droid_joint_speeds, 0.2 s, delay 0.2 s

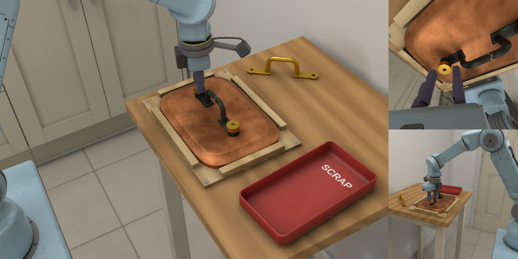R joints -32 29 -39 101 3 67 164, 548 32 66, 0 0 -100, -30 -95 0, 33. Torso joints 374. Camera 198 -744 709, 29 69 -67, 89 -45 -8

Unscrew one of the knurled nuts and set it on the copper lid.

[-0.06, 0.06, -0.08, 0.00, 0.09, 0.00, -0.06, 0.79, 0.001]
